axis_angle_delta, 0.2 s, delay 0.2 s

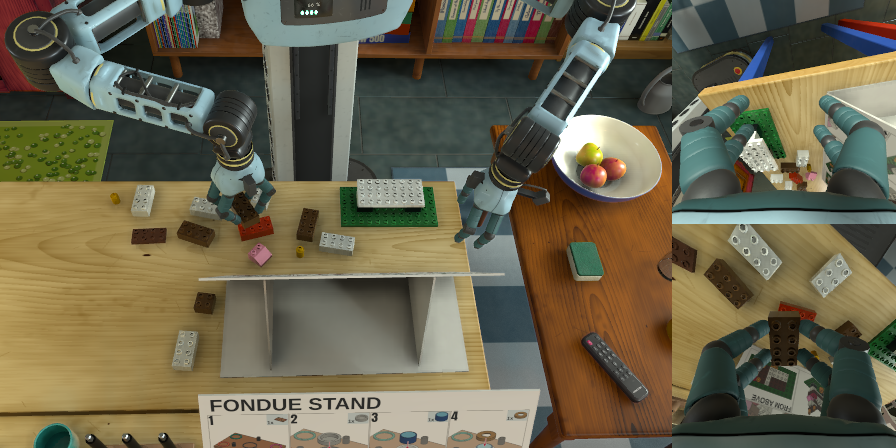R 365 -222 99, 0 -1 -100, -34 94 -1, 27, tips 19 -21 130, 19 22 131, -19 22 130, -19 -21 130. L 467 181 81, -8 -19 -98, 92 -40 0, 72, tips 19 44 131, 19 -44 131, -19 -44 131, -19 43 131. Base. Camera 1024 -238 1001, -54 16 -83, 23 97 4

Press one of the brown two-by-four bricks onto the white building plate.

right position: -1.2 13.5 1.3; rotation: 0.02 0.00 1.00 29.4; gripper: 1.2; thumb: 0.0 0.7 -0.2; index: 0.0 -1.2 -0.4; middle: 0.0 -1.2 -0.3; ring: 0.0 1.1 -0.3
left position: 0.0 0.0 0.0; gripper: 7.2; thumb: 0.0 0.0 0.0; index: 0.0 0.0 0.0; middle: 0.0 0.0 0.0; ring: 0.0 0.1 0.0
